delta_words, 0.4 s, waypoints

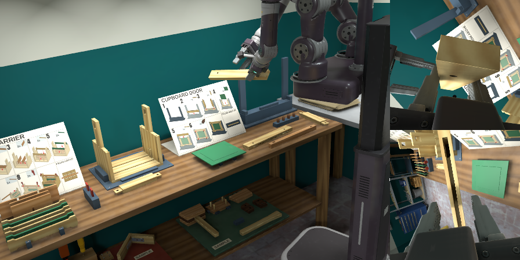R 169 433 1801, -68 64 -37, 47 76 45, 50. L 212 452 1702, -22 60 77, -44 64 -63, 45. Base. Camera 832, -4 38 92, 100 9 0

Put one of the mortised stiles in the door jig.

R left 24 down 24 near 17 tipnear 1 tipright 1 L left 1 tipaway 0 close 10
